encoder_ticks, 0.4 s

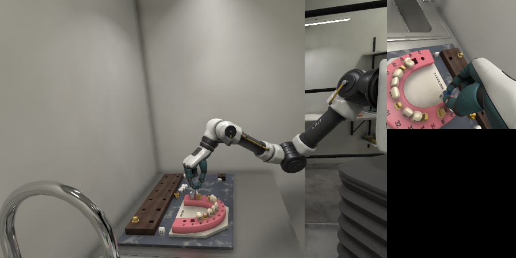R joints 21 30 105 37 -83 -4, 528 -349 122, 5 1 -100, 97 22 5, 0, tips 15 36 123, 16 57 124, 7 45 63, -10 42 56, -22 41 51. Torso joints 442. Base. Camera 663 427 486, -18 -96 -19, -98 20 -9
2290,2394,3237,2468,1099,2007,0,15,36,123,16,57,124,7,45,63,-10,42,56,-22,41,51,442,0,0,2048

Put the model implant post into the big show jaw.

2371,2359,3151,2569,1046,1797,1,17,49,118,18,44,119,7,45,63,-11,42,56,-21,41,52,442,0,0,2048
